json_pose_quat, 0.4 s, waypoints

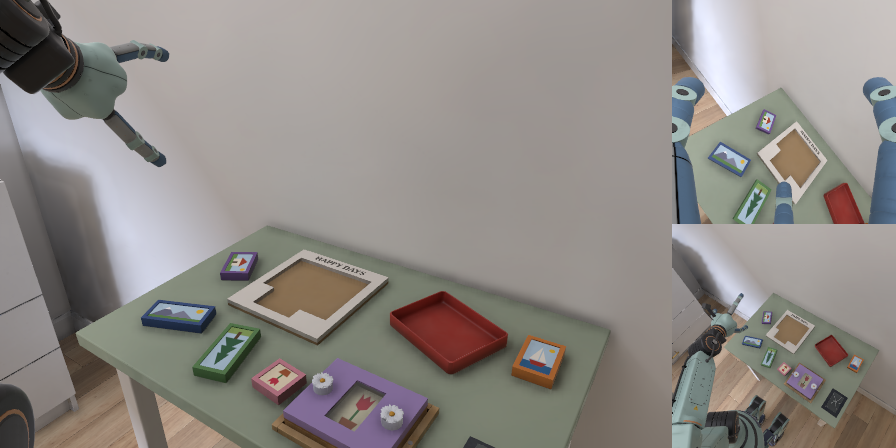R 335 202 379, 76 42 -50, 48 -88 1, 142, tips 0 -82 147, 71 41 147, -71 41 147. Base. Camera -83 -428 534, 73 52 -44, 57 -82 -4
{"arm": {"position": [0.335, 0.202, 0.379], "rotation": [0.121, -0.838, -0.219, -0.486], "gripper": 0.142, "thumb": [0.000, -0.082, 0.147], "index": [0.071, 0.041, 0.147], "middle": [-0.071, 0.041, 0.147]}, "base": [0.000, 0.000, 0.000]}

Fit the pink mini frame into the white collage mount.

{"arm": {"position": [0.337, 0.202, 0.279], "rotation": [0.121, -0.837, -0.219, -0.486]}}
